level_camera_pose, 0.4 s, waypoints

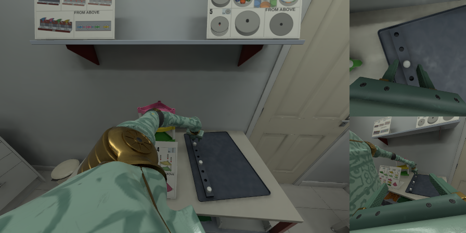R 356 253 -106, -40 7 91, 90 -17 41, 110. L 154 603 653, 16 91 38, 90 2 -44, 48. Base. Head 66 32. Camera 695, 0 53 85, 100 0 0
R589563223460507591590483541110 L538651413516591538590502456048 B500500500 E500500

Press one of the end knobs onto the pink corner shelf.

L538664413517591538590502456048 E499500
